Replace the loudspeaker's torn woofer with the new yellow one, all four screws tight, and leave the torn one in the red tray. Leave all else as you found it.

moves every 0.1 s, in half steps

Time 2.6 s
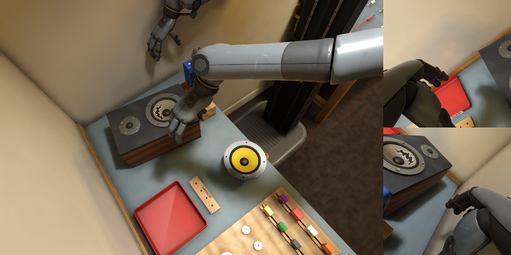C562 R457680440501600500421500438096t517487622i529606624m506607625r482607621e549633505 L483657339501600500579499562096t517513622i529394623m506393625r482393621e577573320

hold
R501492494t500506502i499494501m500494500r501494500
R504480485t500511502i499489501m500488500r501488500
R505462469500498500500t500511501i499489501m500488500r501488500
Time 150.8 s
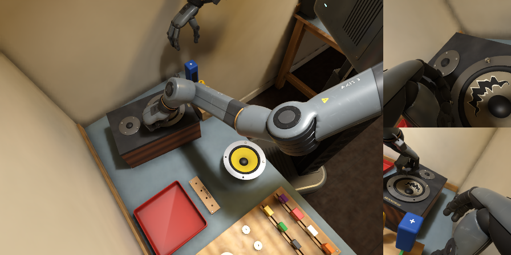C562 R479667434503597475411491456065t517506623i527587625m506587625r484587621e582641483 L451694360500600500599500516000t518464607i525445609m506456569r487459561e541615308

Lt500498500
hold
hold
L500496500
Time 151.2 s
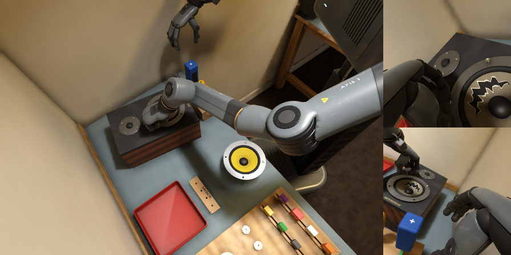C562 R479667434503597475411491456065t517506623i527587625m506587625r484587621e582641483 L450694360500600500599500516000t517464607i525445609m506456569r487459561e541615308

L500492500
L500486498
L500482500
L500474500
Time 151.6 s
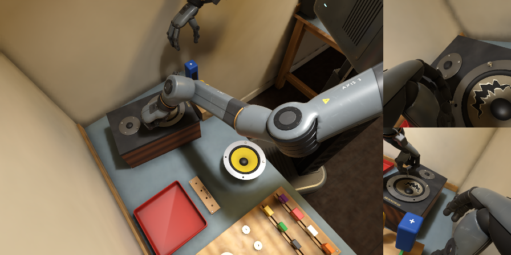C562 R479667434503597475411491456065t517506623i527587625m506587625r484587621e582641483 L450690360500600500599500516000t517464608i525445609m506456569r487459561e541614307

L506472497
L524478486t501497499i500503499
L548492470500498500500e521492444
L570508458m500500499e535498429
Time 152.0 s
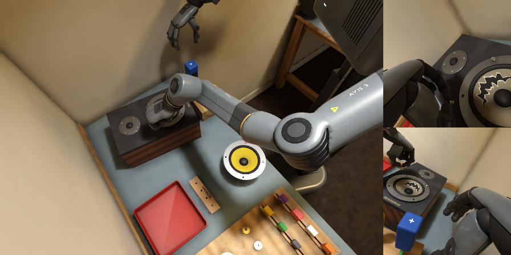C562 R479667434503597475411491456065t517506623i527587625m506587625r484587621e582641483 L457687356500600500599500517000t517464608i525446609m506456569r487459561e543612299

L583518449500500500500r500500499e548504423
L590522444e554504424
L590522446m500500499e557500429
L591524448
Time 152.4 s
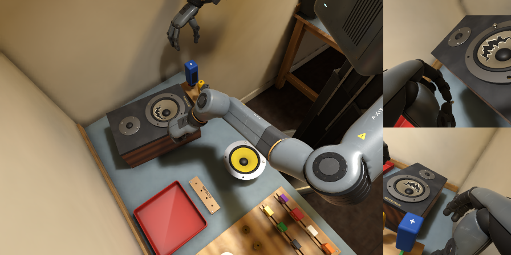C562 R479667434503597475411491456065t517506623i527587625m506587625r484587621e582641483 L477691343500600500599500517000t517464608i525446609m506456568r487459560e554613282

L589522448
L588522446
L590524446e566488448
L588522446
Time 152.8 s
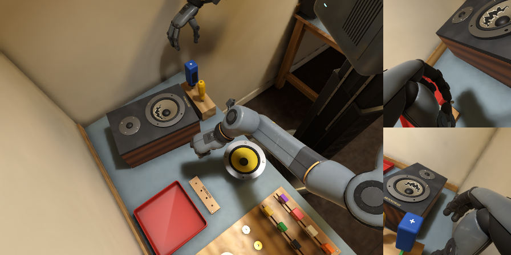C562 R479667434503597475411491456065t517506623i527587625m506587625r484587621e582641483 L496696332500600500599500517000t517464608i525446609m506456567r487459560e569612270

L590522446
L590522446
L588522446498500500500
L585522449e564474473
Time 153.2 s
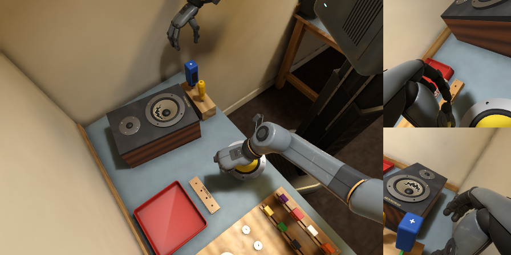C562 R479667434503597475411491456065t517506623i527587625m506587625r484587621e582641483 L516701320500600500599500517000t517464608i525446609m506456567r487459560e585608261

L583526451e559474478
L559530466e540486487
L535536478
L512532490
